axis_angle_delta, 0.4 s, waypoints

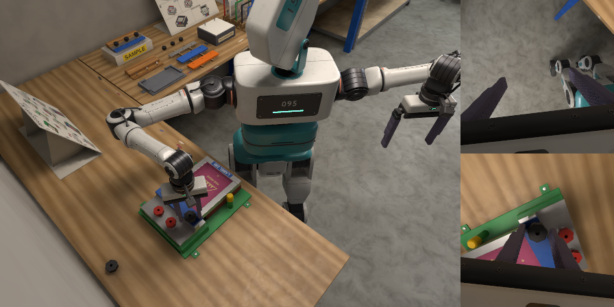R 380 -338 108, 1 0 -100, 17 -99 0, 49. L 279 350 289, 0 0 -100, 0 -100 0, 128. Base. Camera 932 -223 1026, -66 3 -75, 7 100 -2

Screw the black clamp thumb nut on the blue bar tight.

right position: 0.0 0.0 0.0; rotation: -0.02 0.00 1.00 22.9; gripper: 0.9
left position: 0.0 0.0 0.0
base: 0.0 0.0 0.0
